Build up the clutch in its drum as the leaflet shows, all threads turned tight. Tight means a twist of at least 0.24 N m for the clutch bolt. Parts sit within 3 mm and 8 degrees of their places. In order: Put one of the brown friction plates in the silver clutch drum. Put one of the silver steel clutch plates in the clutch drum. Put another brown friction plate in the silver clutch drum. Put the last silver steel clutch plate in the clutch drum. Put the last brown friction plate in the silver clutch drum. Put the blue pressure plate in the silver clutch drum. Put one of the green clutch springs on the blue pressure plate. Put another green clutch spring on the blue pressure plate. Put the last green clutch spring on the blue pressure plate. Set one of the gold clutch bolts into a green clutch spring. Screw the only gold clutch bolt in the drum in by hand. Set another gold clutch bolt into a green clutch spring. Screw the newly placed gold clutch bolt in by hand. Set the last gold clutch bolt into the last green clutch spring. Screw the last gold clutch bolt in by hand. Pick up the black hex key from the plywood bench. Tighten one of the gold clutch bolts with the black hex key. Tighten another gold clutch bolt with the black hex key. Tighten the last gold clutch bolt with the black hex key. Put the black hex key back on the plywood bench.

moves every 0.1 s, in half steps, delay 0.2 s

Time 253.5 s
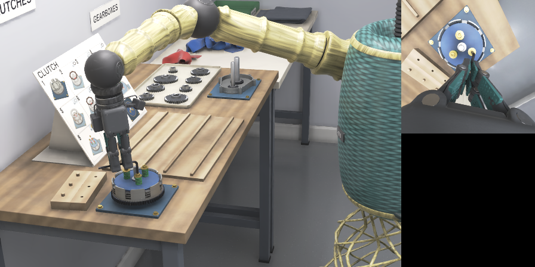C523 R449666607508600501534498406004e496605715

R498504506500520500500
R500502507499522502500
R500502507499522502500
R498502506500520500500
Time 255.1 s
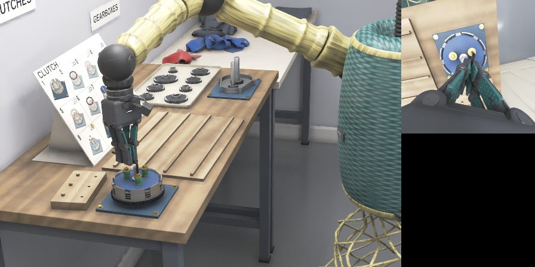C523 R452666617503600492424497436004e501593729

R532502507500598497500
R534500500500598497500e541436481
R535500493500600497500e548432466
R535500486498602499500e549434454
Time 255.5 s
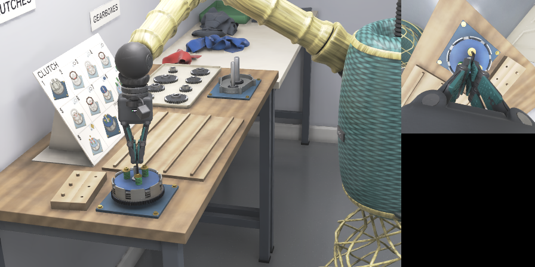C523 R458667620497600492400497503004e507581731

R527500483498590499500e543446452
R519500484498570499500e534462458
R515500486497556498500e528470466
R512500487497550500500e525474469
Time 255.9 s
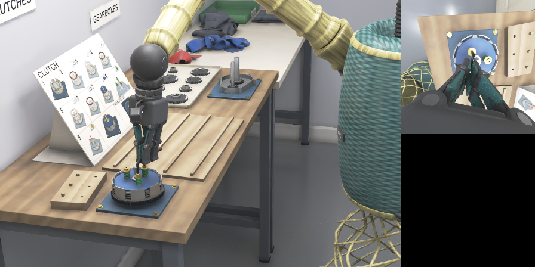C523 R464667617493600496423497564004e517567722

R511500488497540500500e520480473
R507500490497528500500e516486482
R506500492497522500500e512490487
R506500492499520502500
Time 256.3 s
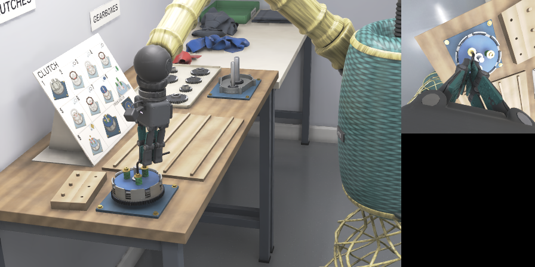C523 R466667616492600498445497583004e522563716

R506500492499520502500
R506500492499520502500
R505500494497520500500
R505500494497520500500
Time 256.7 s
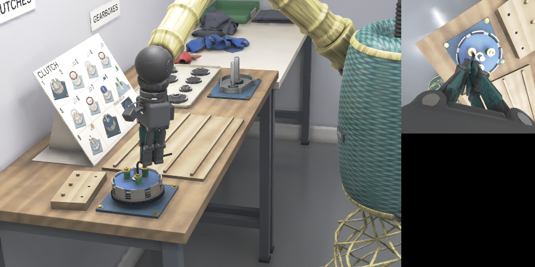C523 R466667615492600499454497589004e524561713

R506500492499520502500
R504500491499522502500
R504500491499522502500
R504500491497522500500
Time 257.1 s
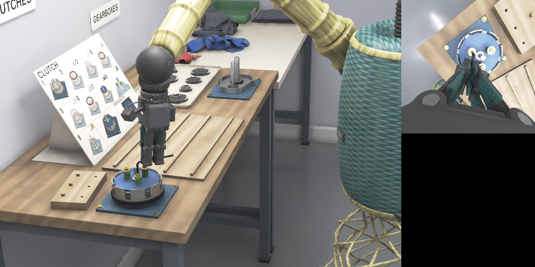C523 R467667614492600500463497593004e525560711

R500500500500498500500
hold
hold
R501500498
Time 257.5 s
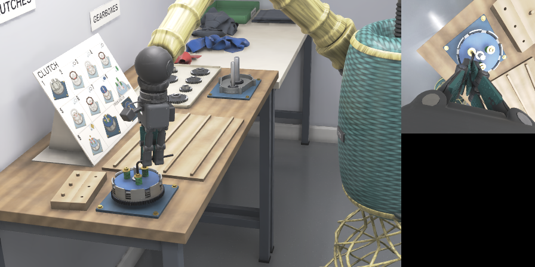C523 R467667614492600500463497593004e525561710

hold
hold
R502500501499496502500
R502500504498490503500
R500498503497492500500
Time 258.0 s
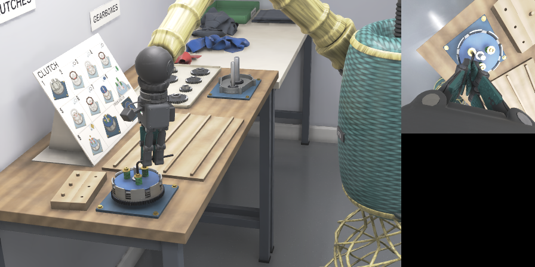C523 R467667614492600500462497592004e525561710

R500496503498494499500
R500494503500494500500
R502492501
R502492501500498500500
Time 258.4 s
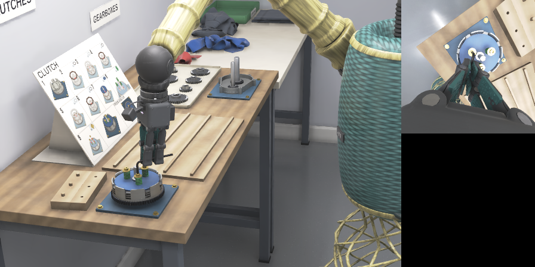C523 R467667614492600498456498590004e524561713

R500494500
R500496500
hold
hold
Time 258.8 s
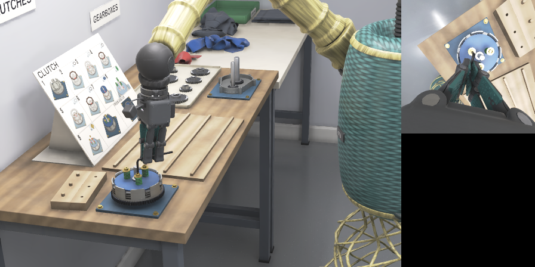C523 R467665615492600498455498589004e524561714

hold
R494498508502476501500
R487494518502448501500
R478494526500426500500e463536557
R471498526500410500500e455550561
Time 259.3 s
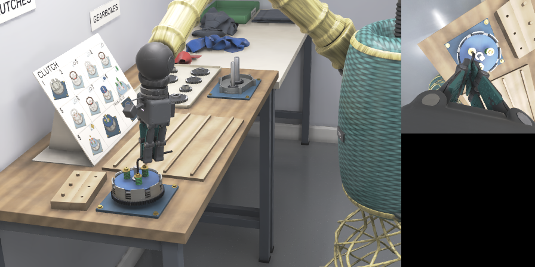C523 R466665615491600498448497586004e523561715

R467498521502404501500e450560558
R464496516502402501500e450566548
R460498510500402500500e453566533
R459500505500402500500
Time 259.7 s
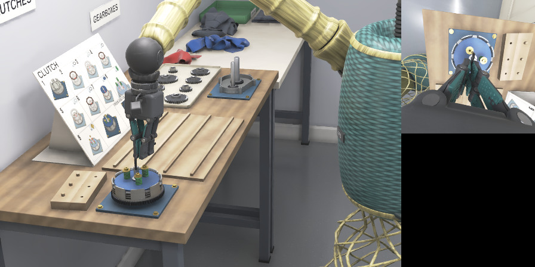C523 R460664620494600493407497538004e514572728

R462498497502400501500
R464498491502402501500
R468500486500402500500
R470500483500402500500
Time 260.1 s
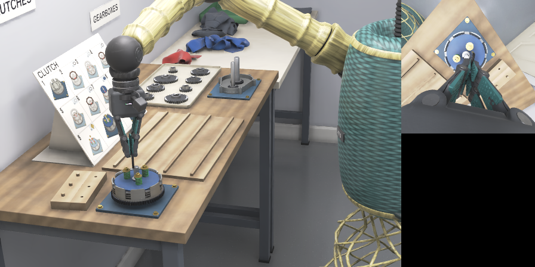C523 R452663621500600491407497464004e504586733

R475500477502402501500e481542459
R481500471502400501500e487534451
R488500469502400501500
R494500471500402503500
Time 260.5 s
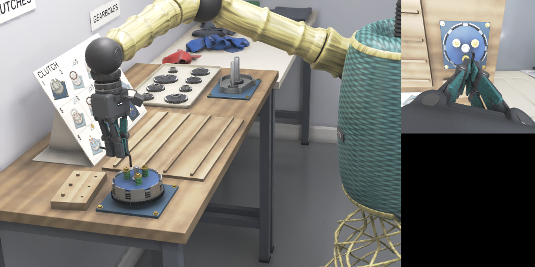C523 R445663618507600494455497411004e498598727

R499500474499402502500
R505502474500404500500
R508504479502418501500
R509504484502438501500
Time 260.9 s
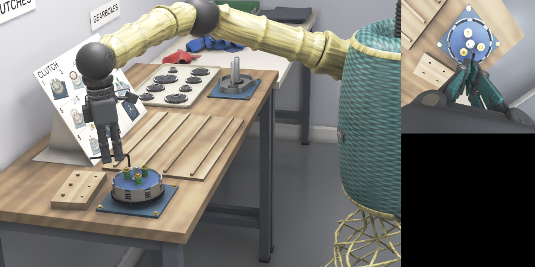C523 R443663611509600499529497404004e496605718

R506502492500464500500
hold
hold
hold
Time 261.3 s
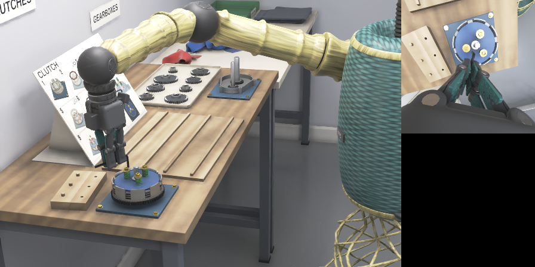C523 R445663608508600504569497428004e496608713

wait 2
R496502509
R491504518
R491504518
R496504512
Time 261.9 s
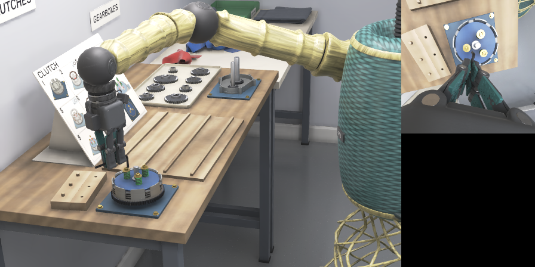C523 R444664608508600504570497428004e495609713

R499506504
R499506502
R500506500
R500506500
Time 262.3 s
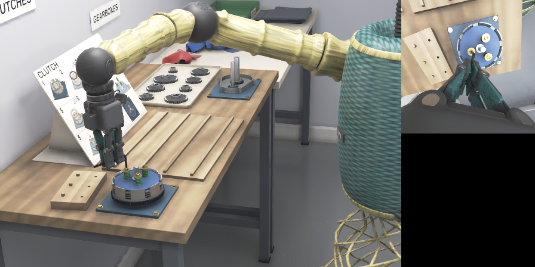C523 R443665611508600504570497428004e495609716

R499506502499508502500
R498506503499516502500
R496508505498520499500
R496508505500522500500
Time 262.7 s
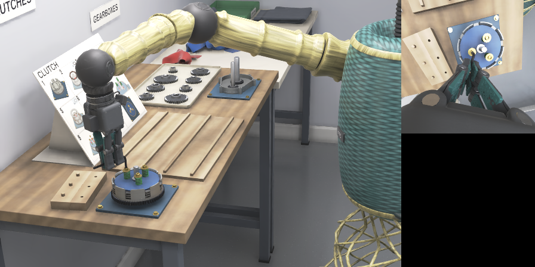C523 R443666611508600504568497427004e495609716

R497508508499524502500
R498508506499522502500
R498508503500514500500
hold
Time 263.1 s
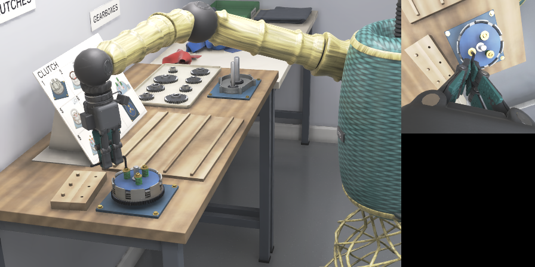C523 R442666613508600502555497417004e495609718

hold
R500506503499514502500
R498506506499528502500
R497506510499532502500
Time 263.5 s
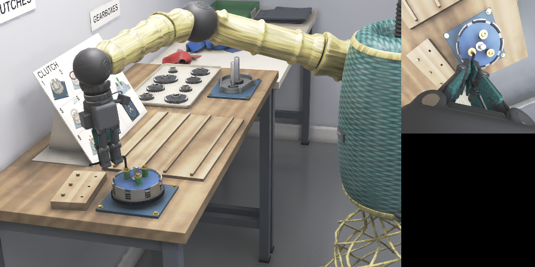C523 R442666613509600502550497414004e495609718

R499506512500532500500e503490517
R498506513500532500500e504486515
R496506512500532500500e502490514
R497506510500532500500
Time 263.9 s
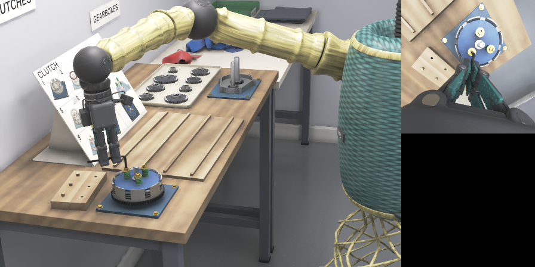C523 R441666615509600499530497405004e495607721

R497506508502532501500
R498506509502532501500
R500504510500534503500
R501506513499534502500
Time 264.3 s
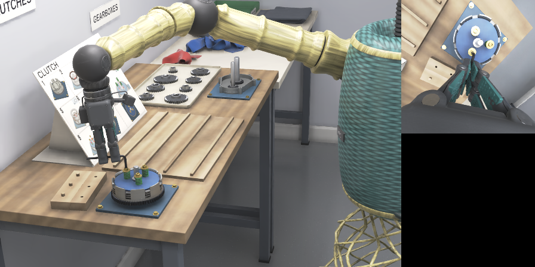C523 R440666618509600497507497400004e496605723

R502506511499532502500
R503506510502532501500
R503504510502532501500
R503504510502532501500
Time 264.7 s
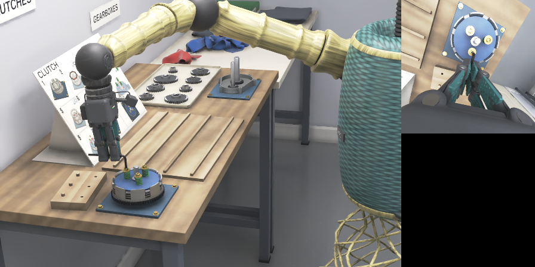C523 R441666620508600495482496402004e496603727

R503506510500532500500
R504506511500534500500
R506504509502534501500
R506504509502532501500
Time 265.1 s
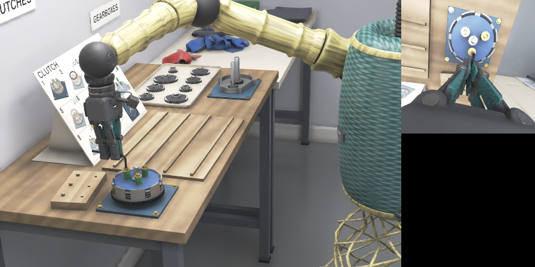C523 R441666622507600493459497409004e497601731

R506504509502532501500
R506506509500530500500
R505506506502524501500
hold
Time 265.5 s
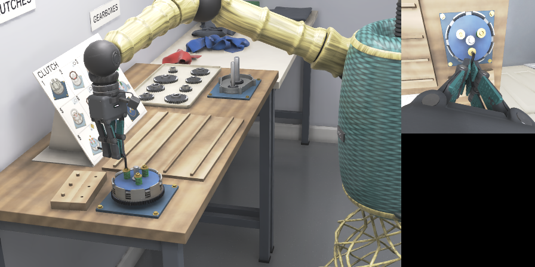C523 R443666624504600492438496422004e499598734

R500508500503504500500
hold
hold
R498504499502498501500
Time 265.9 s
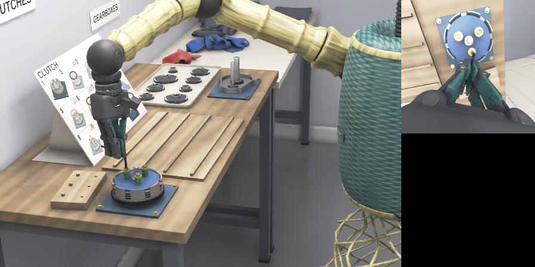C523 R443666625504600492430497429004e499597735

R498500499
R498494499502498501500
R498490499502496501500
R493490492500476500500
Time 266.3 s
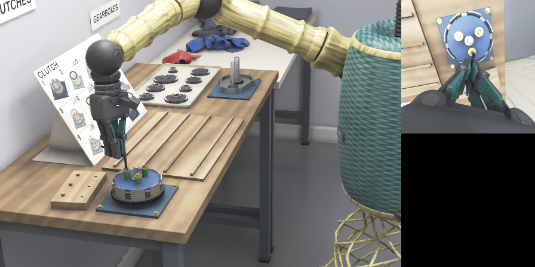C523 R443666625504600492431497428004e499597735

R486490485500452500500
R482494477500428500500e489524464
R481494471500412500500
R488494466502404501500
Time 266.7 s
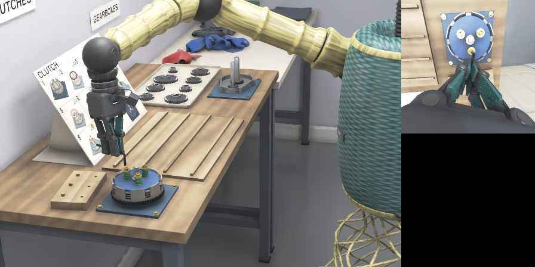C523 R441664623505600493445497416004e498599732

R492500464502404501500
R498500466500404500500
R504500468500406500500
R506502475500420503500
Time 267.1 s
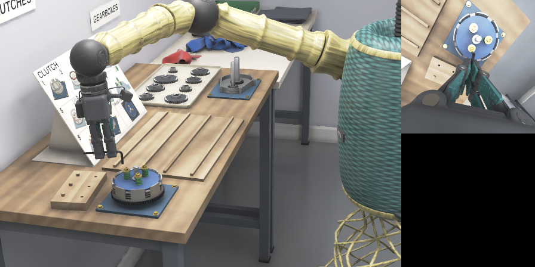C523 R438663616509600498512497401004e496605721

R510506480500438503500
R506504492500466500500
R501500498
R500498500500498500500
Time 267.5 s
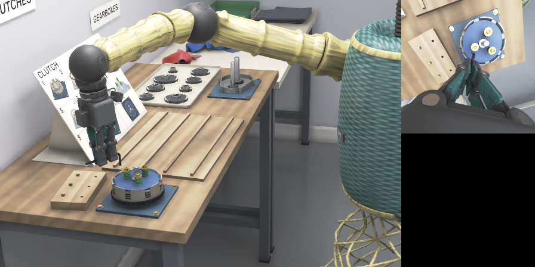C523 R440663611508600503566497425004e495609714

hold
R501500498
hold
R509502502498500499500
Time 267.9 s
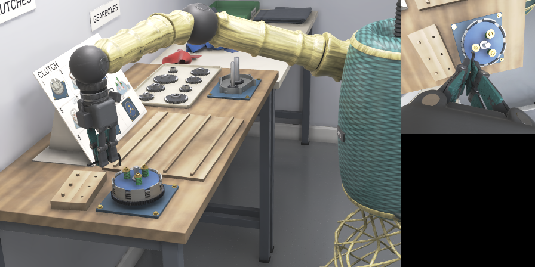C523 R440663610508600504570497429004e495610713

R518504503
R519506504
R512506504
R506506502
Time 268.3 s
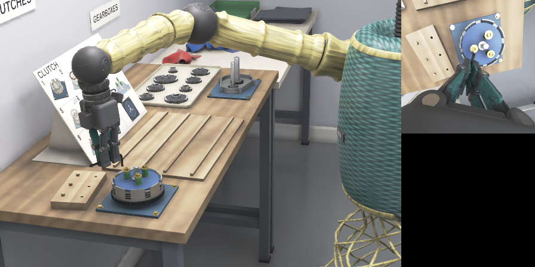C523 R442664611508600503570497429004e495610715

R501506498
R501506498
R500506500500502500500
R499508502500508500500
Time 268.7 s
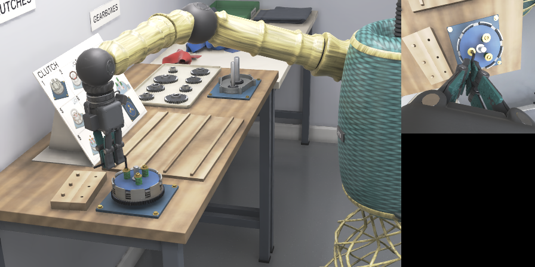C523 R443665611508600503570496429004e495610716

R496510505500516500500
R496510505500520500500
R495510506499522502500
R495510506499522502500
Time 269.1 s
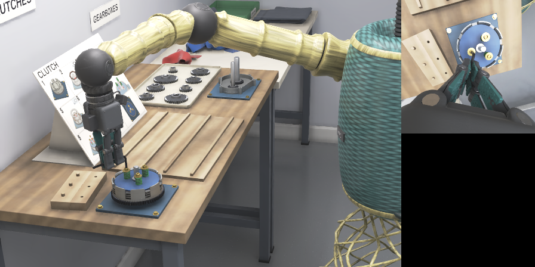C523 R443666611509600503565496424004e495610716

R495510506499522502500e501492508
hold
R500510500500504503500
hold
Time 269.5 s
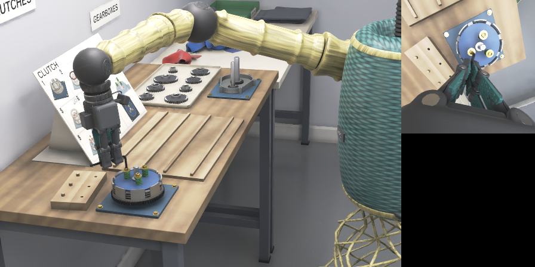C523 R442666613510600501552496415004e495609718

hold
R499508502499514502500
R498508506499528502500
R497508510499532502500
